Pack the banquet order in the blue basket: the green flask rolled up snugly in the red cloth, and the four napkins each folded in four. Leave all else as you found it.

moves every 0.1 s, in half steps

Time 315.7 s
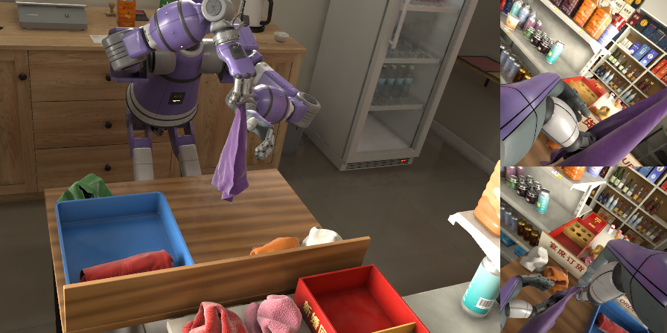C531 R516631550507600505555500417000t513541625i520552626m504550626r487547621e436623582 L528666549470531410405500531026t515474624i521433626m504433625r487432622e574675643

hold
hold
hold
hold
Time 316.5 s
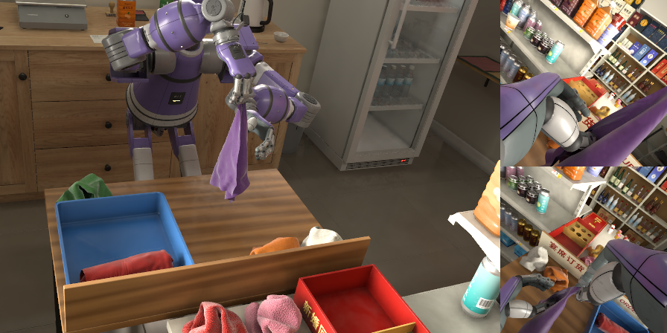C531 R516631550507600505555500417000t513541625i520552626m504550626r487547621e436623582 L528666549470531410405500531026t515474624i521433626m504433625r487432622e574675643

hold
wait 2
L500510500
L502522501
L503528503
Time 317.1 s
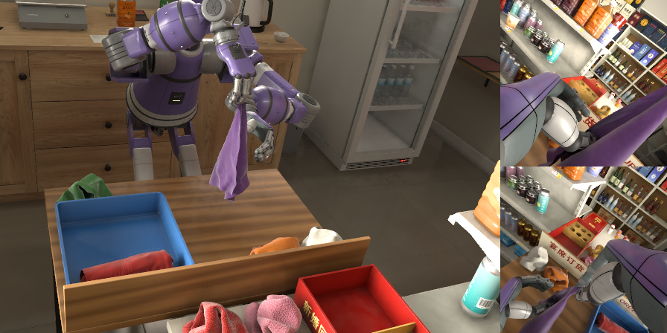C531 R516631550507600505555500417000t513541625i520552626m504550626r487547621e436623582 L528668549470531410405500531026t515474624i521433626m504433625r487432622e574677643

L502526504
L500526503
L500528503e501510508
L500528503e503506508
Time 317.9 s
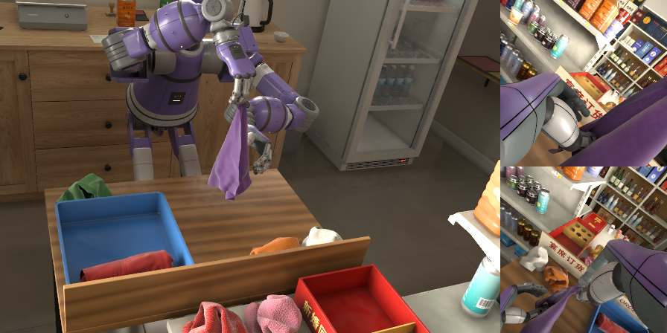C531 R516631550507600505555500417000t513541625i520552626m504550626r487547621e436623582 L529679551470531410405500531026t515474624i521433626m504433625r487432622e575682647

L499526507e495524512
L499526507e494530513
L498526509e494528513
L499524510
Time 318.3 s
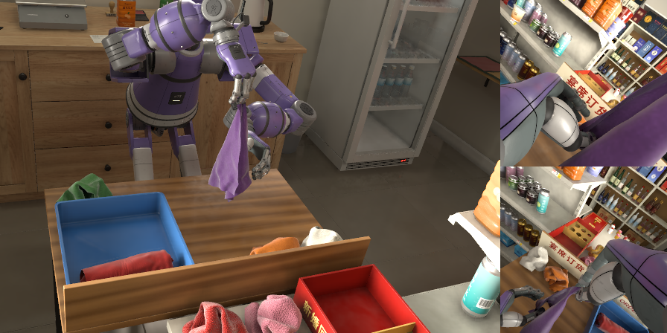C531 R516631550507600505555500417000t513541625i520552626m504550626r487547621e436623582 L529684552470531410405500531026t515474624i521433626m504433625r487432622e574687650

L499522510
L499514507
hold
hold
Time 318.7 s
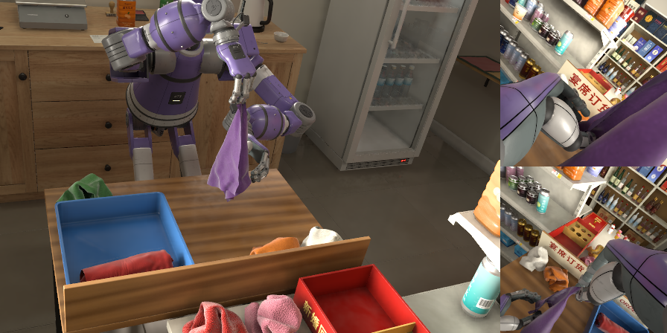C531 R516631550507600505555500417000t513541625i520552626m504550626r487547621e436623582 L529687554470531410405500531026t515474624i521433626m504433625r487432622e574689652

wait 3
L498502509
L497504516
L497504521
L496504520e499514513
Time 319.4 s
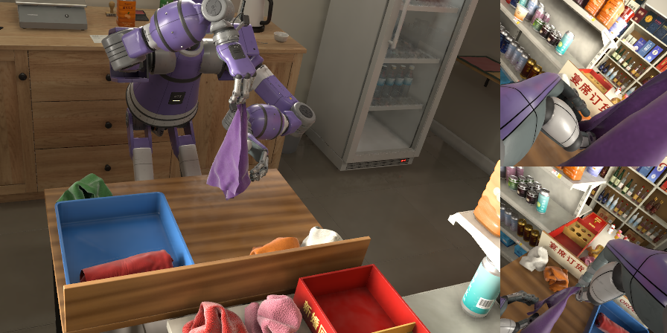C531 R516631550508600505555500417000t513541625i520552626m504550626r487547621e436623582 L528688556470531410405500531026t515474624i521433626m504433625r487432622e575690653

L497504513
L499502504
hold
hold
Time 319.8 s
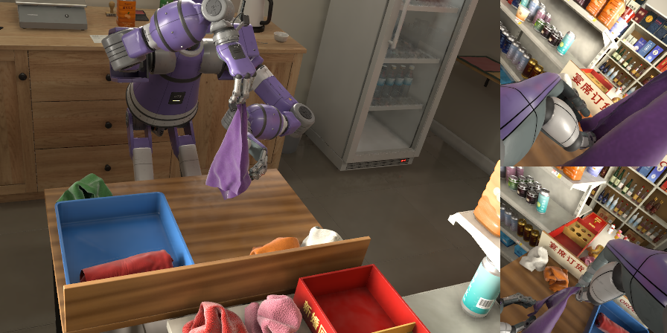C531 R516631550507600505555500417000t513541625i520552626m504550626r487547621e436623582 L528688558470531410405500531026t515474624i521433626m504433625r487432622e574691654

hold
hold
hold
hold
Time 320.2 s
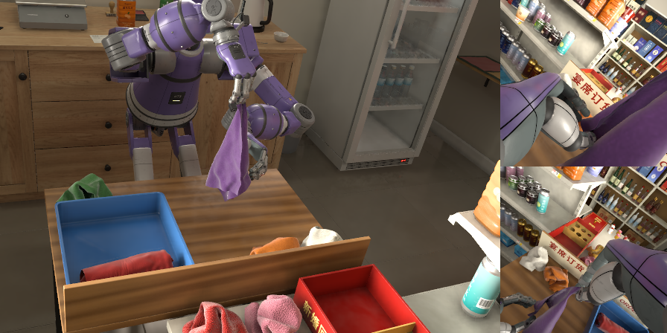C531 R516631550507600505555500417000t513541625i520552626m504550626r487547621e436623582 L528688558470531410405500531026t515474624i521433626m504433625r487432622e574691654

hold
Lt500495500i500505500m500504500r500505500
Li500506500
Lt500495500i500506500m500504500r500505500
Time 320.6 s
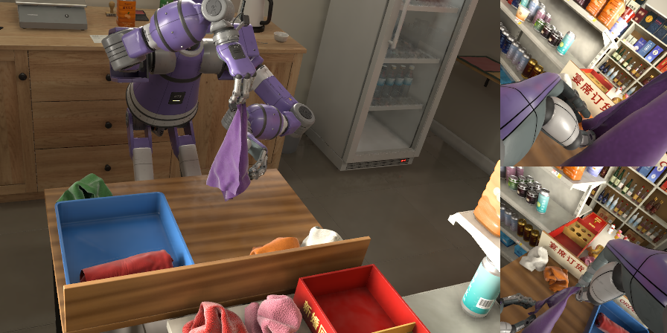C531 R516631550507600505555500417000t513541625i520552626m504550626r487547621e436623582 L528688558470531410405500531019t515471624i521437626m504436625r487435622e574691654

Lt500496500i500506500m500504500r500505500
Lt500496500i500506500m500504500r500505500
Lt500496500i500506500m500504500r500505500
Lt500495500i500507499m500504500r500505500
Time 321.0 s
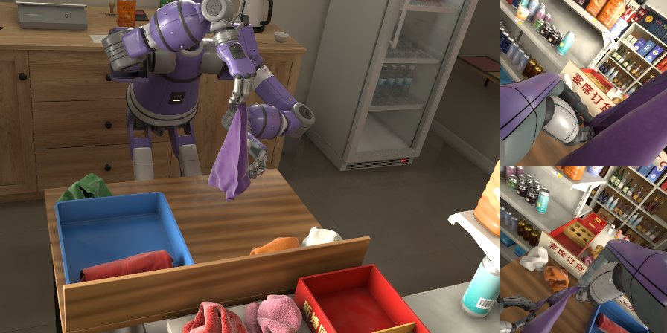C531 R516631550507600505555500417000t513541625i520552626m504550626r487547621e436623582 L528688558470531410405500531008t515466624i521444626m504441625r487441622e574691654

Lt500495500i500507499m500504500r500506500
Lt500495500i500506499m500505500r500506500
Lt500495500i500504499m500505500r500506500
Lt500494500i500504499m500505500r500506500
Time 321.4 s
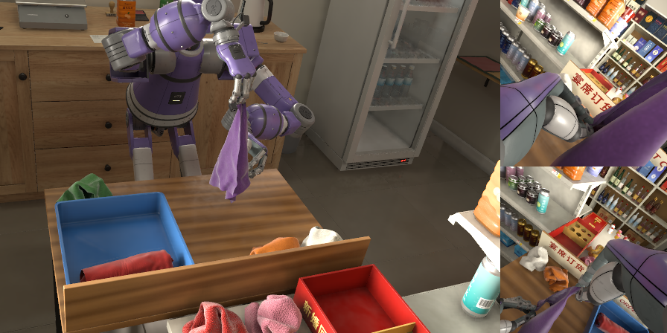C531 R516631550507600505555500417000t513541625i520552626m504550626r487547621e436623582 L528688558470531410405500531000t515462625i522449626m504446625r487449622e574691654

Lt500492499m500505500
Lt500491499m500505500
Lt500494498m500501500
Lt501486496i498509497m500503498
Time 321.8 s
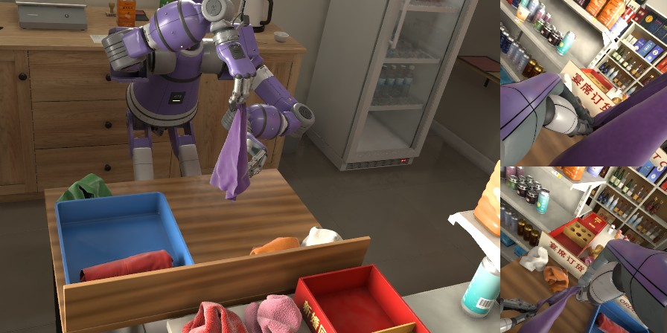C531 R516631550507600505555500417000t513541625i520552626m504550626r487547621e436623582 L528688558470531410405500531000t514461626i522449626m504449626r487453622e574691654

Lt502478493i498513495m501507497
Lt503475491i498514494
Lm501508496
hold
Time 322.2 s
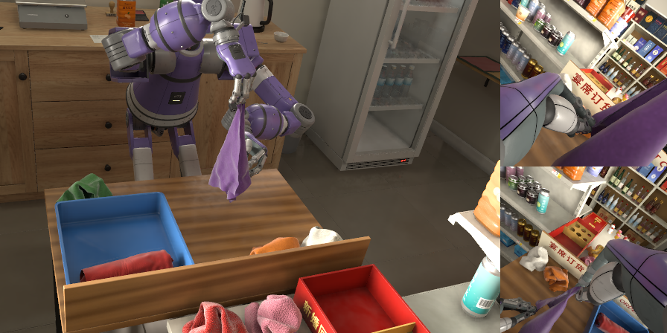C531 R516631550507600505555500417000t513541625i520552626m504550626r487547621e436623582 L528688558470531410405500531000t514457625i524453625m504448627r487453622e574691654

Li496509496
hold
hold
hold
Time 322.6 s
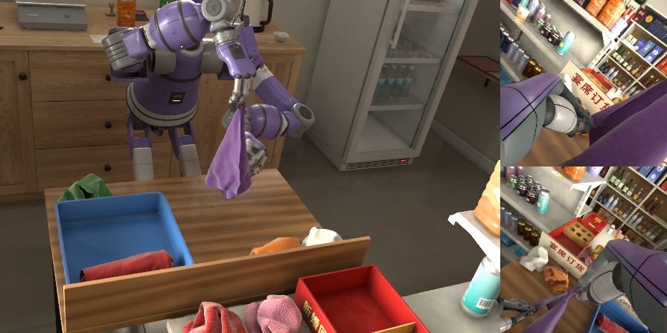C531 R516631550507600505555500417000t513541625i520552626m504550626r487547621e436623582 L528688558470531410405500531000t513456625i522452625m504448627r487453622e574691654

hold
hold
hold
hold
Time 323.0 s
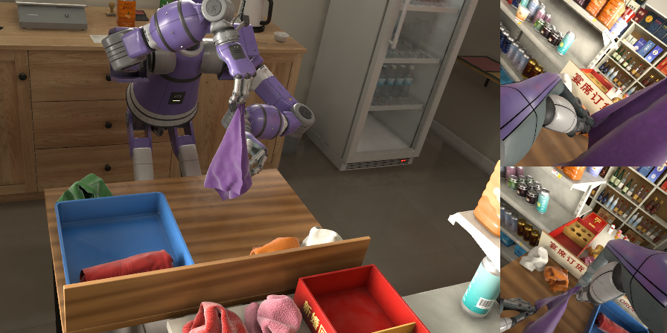C531 R516631550507600505555500417000t513541625i520552626m504550626r487547621e436623582 L528688558470531410405500531000t513456625i522452625m504448627r487453622e574691654

hold
hold
R493508502 L519494511508510494500
R486516504500502500500 L540490524518522489500
R482520506500504500500 L550484530522528487500
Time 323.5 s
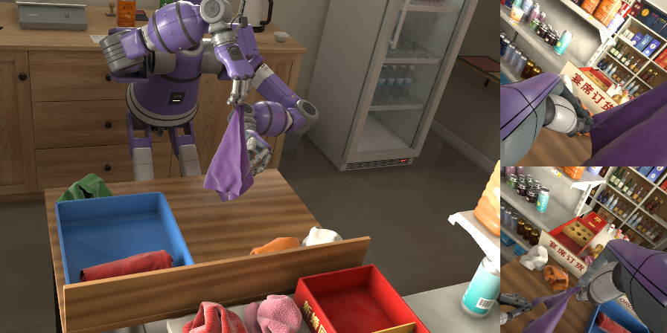C531 R515633551508600505555500417000t513541625i520552626m504550626r487547621e434624581 L531687560466537414407501538000t513456625i522452625m504448627r487453622e579687659

R483520507500504500500 L547480528522530487500
R483520507500504500500 L543478527520530486500e545430561
R482522506500504500500 L541478525520528486500e538430557
R483520507502504501500 L537478524522528487500
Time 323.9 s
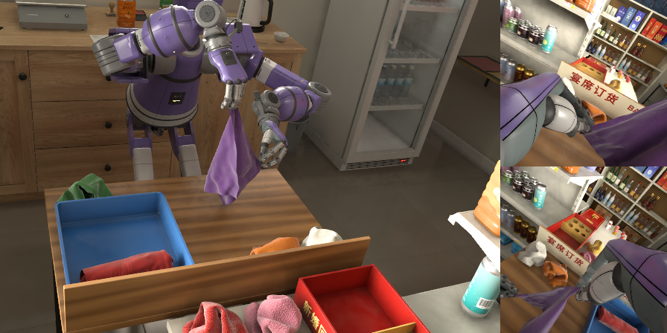C531 R511637552508600504553500415000t513541625i520552626m504550626r487547621e430627580 L540684567454553429417503556000t513456625i522452625m504448627r487453622e589674671

R483520507502504501500 L534474522522528487500
R484520510500504500500 L528472522522528487500
R484520510500504500500 L524472521522526484500
R485520511500506500500 L518472519520522480500
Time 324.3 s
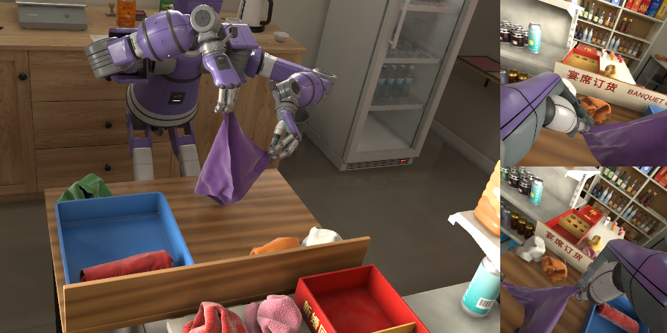C531 R508641554508600504550500413000t513541625i520552626m504550626r487547621e425630579 L546679572448567448430501571000t513456625i522452625m504448627r487453622e592663678

R486520509500506500500 L517470517519518475500
R486520509500506500500 L517468517519516472500
R485518511500506500500 L514466517518516470500
R487518512500506500500 L511462518519516472500
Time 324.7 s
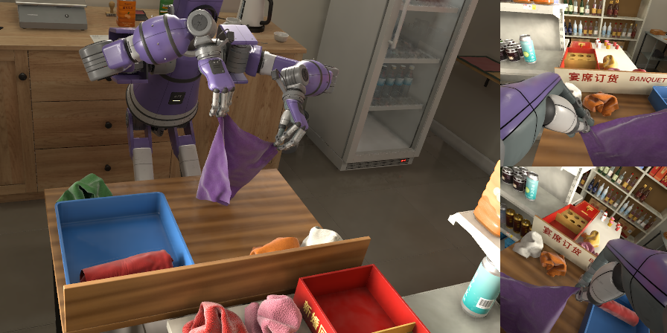C531 R505646556508600504546500411000t513541625i520552626m504550625r487547621e422632578 L550673576456582463439503579000t512456625i522452625m504448627r487453622e592657676

R485520514502506501500e484504500 L510458516519518472500
R485520514502506501500e483500501 L508460515519518472500
R485518514500506500500 L507458514518516470500
R487518515500506500500 L505454515518516470500
